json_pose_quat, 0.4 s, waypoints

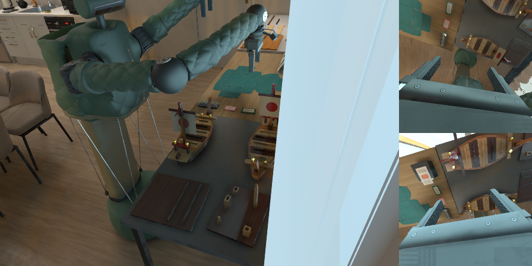R 769 131 414, 1 1 -100, 3 -100 0, 110. L 523 198 623, 0 0 -100, 14 -99 0, 110. Camera 1042 -1044 907, -36 73 -58, 92 39 -8
{"right": {"position": [0.769, 0.131, 0.414], "rotation": [0.002, -1.000, -0.013, -0.006], "gripper": 0.110}, "left": {"position": [0.523, 0.198, 0.623], "rotation": [0.001, -0.998, -0.069, 0.001], "gripper": 0.110}}

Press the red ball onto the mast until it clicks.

{"right": {"position": [0.753, 0.129, 0.415], "rotation": [0.002, -1.000, -0.013, -0.003]}}
